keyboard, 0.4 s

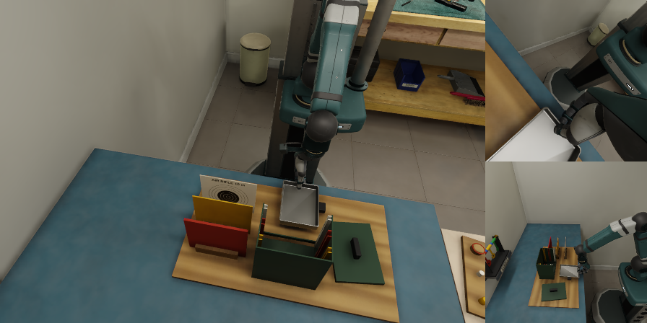R 191 723 537, 0 89 -46, 5 46 89, 0, tips 19 38 124, 20 50 122, 4 49 119. Base. Camera 757, 2 76 65, 100 -3 0

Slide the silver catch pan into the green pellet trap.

> a1 r17 s3 k9 j2 index 0 -2 -1 middle 0 -5 -3
